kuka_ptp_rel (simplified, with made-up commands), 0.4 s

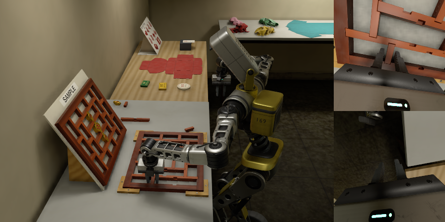R joints 92 87 -83 134 -83 97 -66, 290 -320 97, -1 0 -100, 91 41 -1, 29. L joints 85 106 -94 106 99 -77 -68, 285 501 19, 7 -16 -98, -91 -41 0, 29. Torso joints 350. Base. Camera -379 1510 1028, 44 -76 -48, -87 -49 -2

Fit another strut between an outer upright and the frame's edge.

L: PTP_REL {A1 0.83, A2 0.58, A3 3.67, A4 0.67, A5 0.88, A6 -4.29, A7 0.78}
